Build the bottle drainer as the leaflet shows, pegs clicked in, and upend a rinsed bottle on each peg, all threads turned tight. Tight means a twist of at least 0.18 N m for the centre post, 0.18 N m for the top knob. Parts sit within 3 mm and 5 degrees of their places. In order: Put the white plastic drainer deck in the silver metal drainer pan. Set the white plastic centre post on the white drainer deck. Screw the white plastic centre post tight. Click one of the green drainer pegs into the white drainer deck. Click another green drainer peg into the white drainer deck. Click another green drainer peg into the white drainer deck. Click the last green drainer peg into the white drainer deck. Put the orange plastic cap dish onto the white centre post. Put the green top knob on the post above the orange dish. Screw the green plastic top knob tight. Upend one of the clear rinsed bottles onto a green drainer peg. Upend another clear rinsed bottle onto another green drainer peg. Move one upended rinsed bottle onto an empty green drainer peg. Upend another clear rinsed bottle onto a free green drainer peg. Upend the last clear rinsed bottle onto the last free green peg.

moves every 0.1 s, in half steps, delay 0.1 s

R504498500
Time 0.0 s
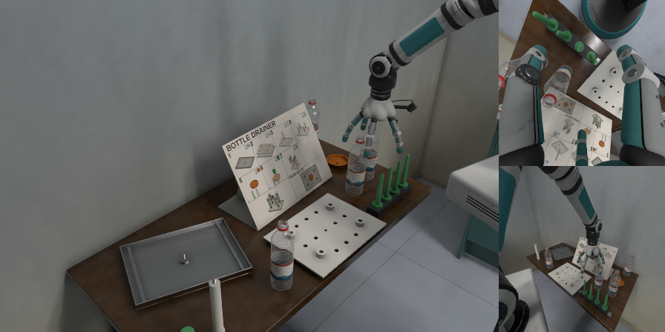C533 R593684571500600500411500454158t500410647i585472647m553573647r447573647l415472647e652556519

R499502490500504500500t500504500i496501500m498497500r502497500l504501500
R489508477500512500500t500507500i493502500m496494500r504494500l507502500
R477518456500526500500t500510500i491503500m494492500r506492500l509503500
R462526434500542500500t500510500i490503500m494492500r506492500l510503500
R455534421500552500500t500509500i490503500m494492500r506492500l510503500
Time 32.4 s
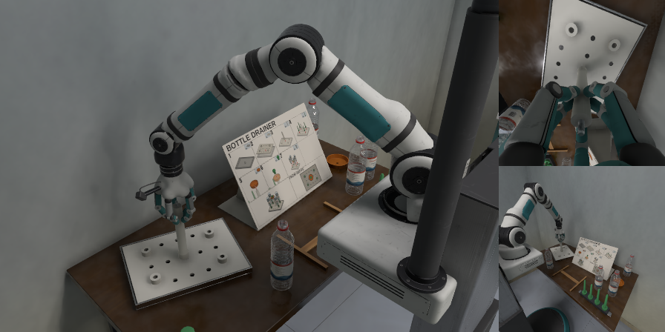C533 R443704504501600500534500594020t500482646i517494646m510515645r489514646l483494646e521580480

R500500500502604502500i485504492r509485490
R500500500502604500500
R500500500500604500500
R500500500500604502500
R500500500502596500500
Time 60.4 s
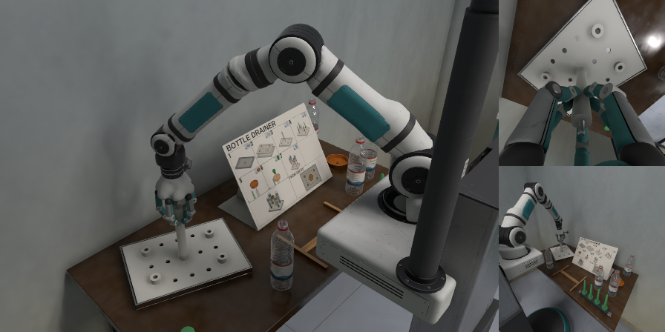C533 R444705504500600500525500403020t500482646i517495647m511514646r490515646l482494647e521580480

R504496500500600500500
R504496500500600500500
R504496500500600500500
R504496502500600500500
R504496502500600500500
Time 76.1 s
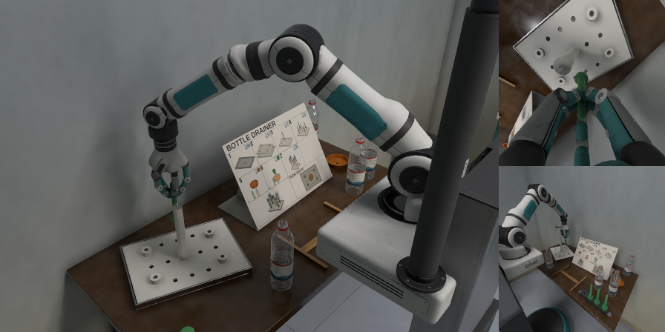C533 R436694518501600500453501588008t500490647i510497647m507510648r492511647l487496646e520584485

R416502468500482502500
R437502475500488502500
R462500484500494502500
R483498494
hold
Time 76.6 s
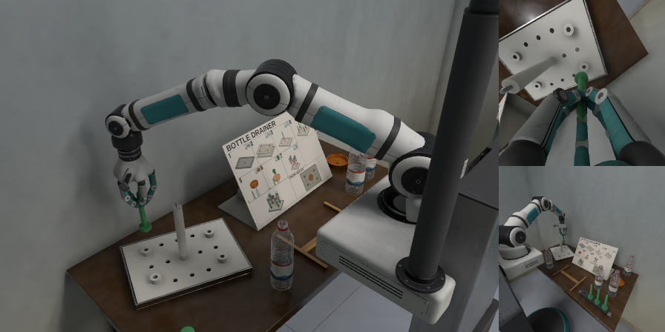C533 R416695510501600500441500581008t500490647i510498647m507510648r492511647l487496646e509600483

hold
Ri484503490m489485489r510485489
hold
hold
R504496500
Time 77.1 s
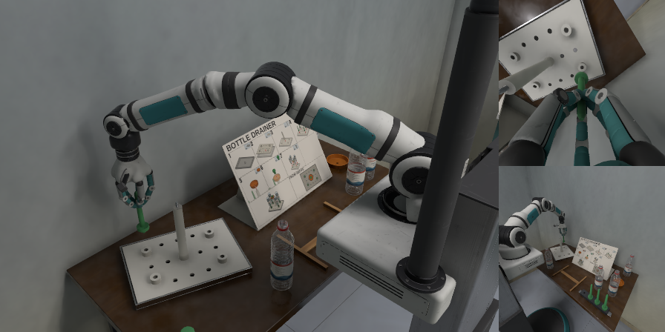C533 R415695510500600500441500581008t500490648i510497647m507510648r492511647l487496646e508601483

R506496499
hold
R504496502
hold
hold
R502512496500498500500
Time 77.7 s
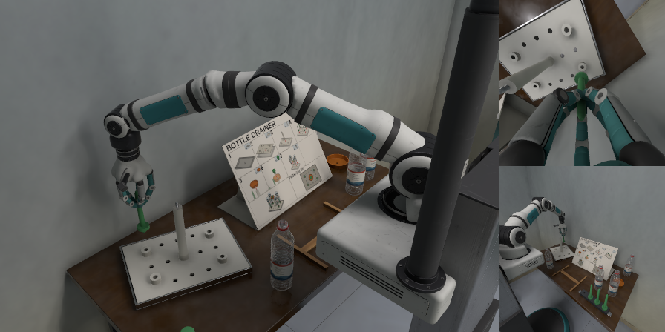C533 R415695510500600500441500581008t500489648i510497647m507510648r492511647l487496646e509600483

R501528494
R501544492
R499550492500498500500
R502548496
R504542498
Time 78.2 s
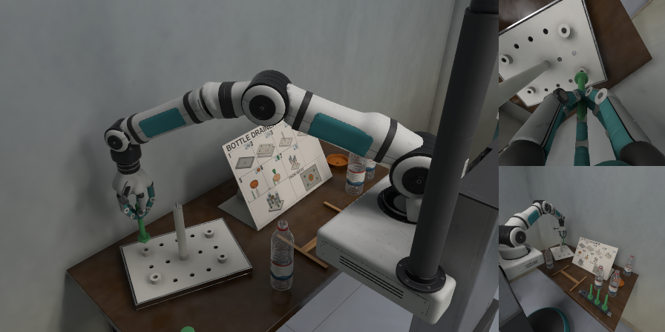C533 R414706508501600500440500580008t500489648i510497647m507510648r492511647l487496646e506605482

R504534500
R504524500
R504522500
R506524499
R506526499m488486489l515505491
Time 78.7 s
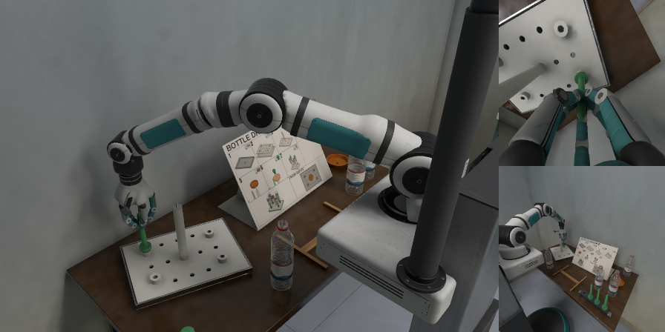C533 R414713508500600500440500580008t500490647i510497647m507509648r492511647l488496646e505610483

R508528499
R508526499
R508520499t500513492i484505490m489485489r510486490
hold
hold
R504508502
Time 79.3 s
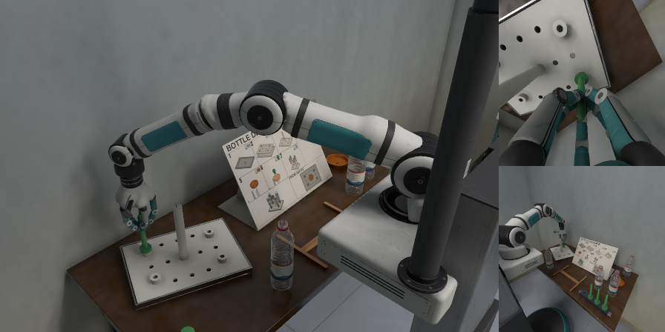C533 R414715508500600501440499580008t500489647i510497647m507509647r492511647l488496646e505611483

R502498502t500510494i488504492m492488492r508489493l511504493
R502496502t500503499i496501498m497496498r503496498l504501498
Rt500500499i500501500m500501500r500501500l500501500
Rt500500499i501500500l499500500
Rt500500499m500501499r500501499
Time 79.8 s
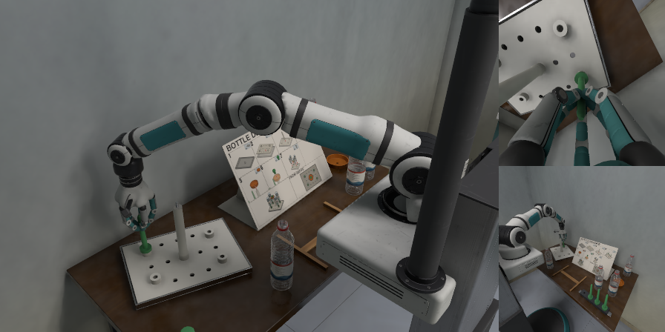C533 R414715508501600500440500580011t500488648i511497648m508511648r491512647l486495647e505611483

R504498500t500500499i501500499m500500499r500500499l499500499
Rt500498499i502499499m502502499r498502499l498499499
Rt500493499i507498499m504506499r496505499l493498499
Rt500489500i510497500m506508499r494508500l490497500
Rt500491500l492498501
Rt500496500m503504500r498503501l496499501
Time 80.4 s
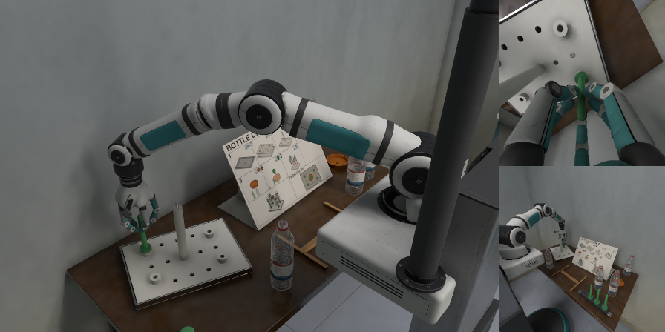C533 R414715508501600500440500580029t500478647i520494647m513518646r486519646l478493646e505611483

Ri502499500l500500501
R504494500r501499500
R504480500
R502462500
R502442500
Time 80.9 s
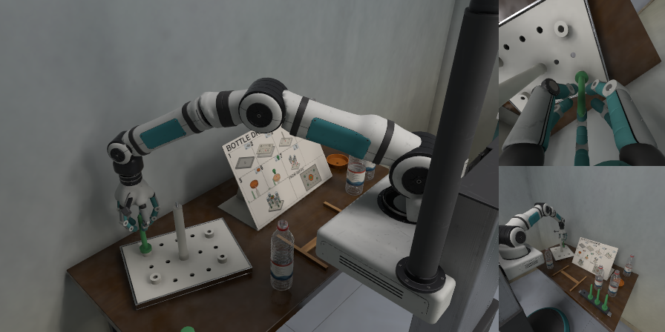C533 R414712508501600500440500580031t500477646i522493647m514519646r486519647l477493647e505610483

R506430501500502500500t500499500i501499500
R519438508500508500500
R536456516500514500500
R564466529500518500500
R585466538500522500500
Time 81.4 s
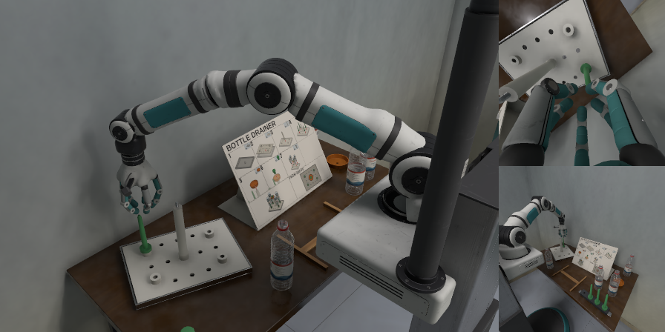C533 R419698511500600500446500584031t500476646i523492647m514519646r486519647l478493647e510599483

R596468543500520500500
R598474545500518500500
R598478545500518498500
R598478543500518498500
R598480543500518500500
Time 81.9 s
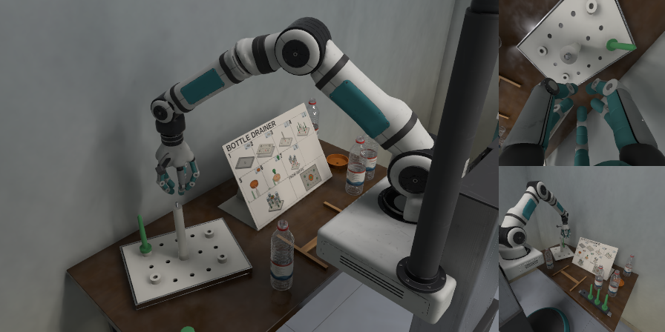C533 R445691523500600500462500593031t500476646i523492647m514519646r486519647l478493647e525579486

R600482543500518500500
R600484543500518498500
R599486541500520498500
R601488541500522498500
R603490540500522498500
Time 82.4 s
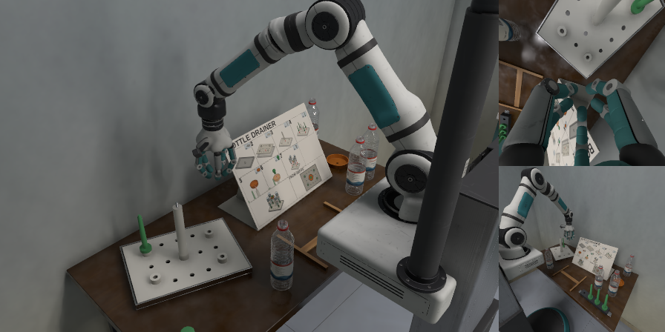C533 R472687535500600500480500598031t500476646i523492647m514519646r486519647l478493647e541566489

R603494538500524500500
R603496534500526500500
R602502532500528498500
R604506528500532498500
R603512524502536500500
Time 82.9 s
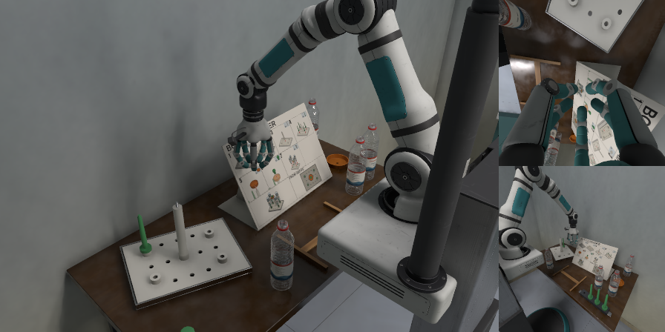C533 R500687545500600499505501600031t500476646i523492647m514519646r486519647l478493647e555559490

R605518522502536500500
R605520518500536498500
R603522516500536498500
R603522518500534498500
R605522518500532498500
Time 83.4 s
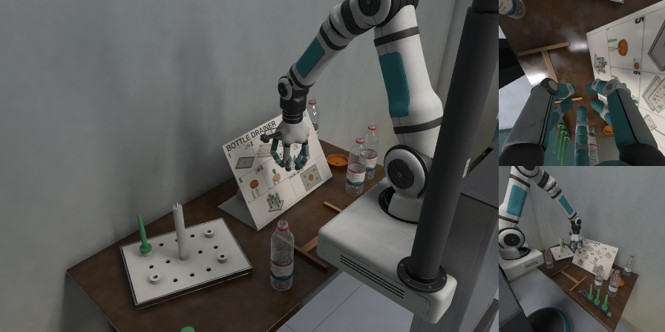C533 R528692551500600499539501592031t500476646i523492647m514519646r486519647l478493647e566556491

R605518520502528500500
R605516522502524500500
R605512522500522498500
R605512524500520498500
R606510526502516498500
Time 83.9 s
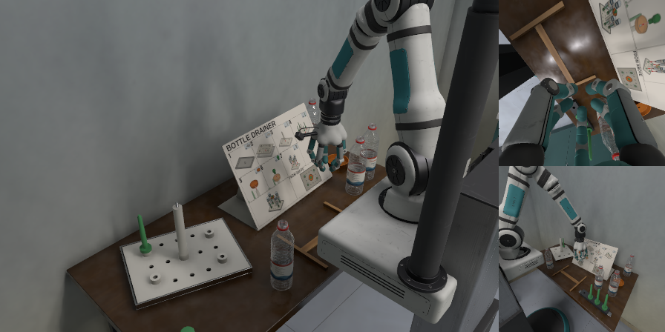C533 R557697557500600499561501580031t500476646i523492647m514519646r486519647l478493647e575556495

R604510526502514498500
R604510526500512498500
R604508528500508500500
R604506528502504500500
R604508526
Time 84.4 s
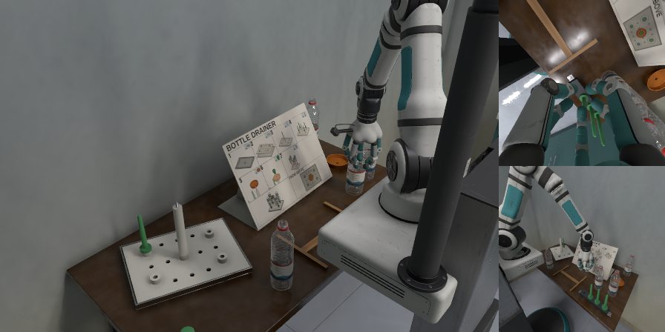C533 R586700564499600499569501572031t500476646i523492647m514519646r486519647l478493647e585558500

R602506528
R594506525500500498500
R573504520
R546502513
R521500504
